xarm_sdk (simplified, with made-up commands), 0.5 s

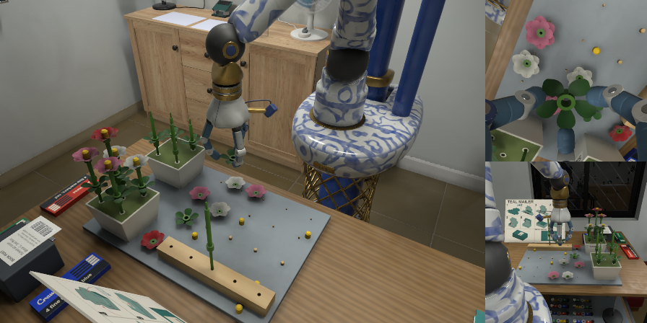R 434 -120 957, 0 1 -100, 100 -1 0, 44, tips 0 -30 147, 26 15 147, -26 15 147. Base. Camera 968 263 1426, -67 -44 -60, -54 84 -1
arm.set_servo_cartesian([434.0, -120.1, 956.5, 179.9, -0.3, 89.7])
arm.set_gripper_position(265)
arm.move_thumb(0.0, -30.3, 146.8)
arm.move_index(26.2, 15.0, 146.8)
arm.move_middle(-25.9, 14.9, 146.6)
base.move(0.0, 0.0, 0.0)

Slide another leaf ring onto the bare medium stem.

arm.set_servo_cartesian([446.9, -220.5, 1023.7, 180.2, 0.2, 105.1])
arm.set_gripper_position(173)
arm.move_thumb(0.0, -28.8, 146.5)
arm.move_index(24.4, 14.9, 145.9)
arm.move_middle(-22.7, 13.8, 145.8)
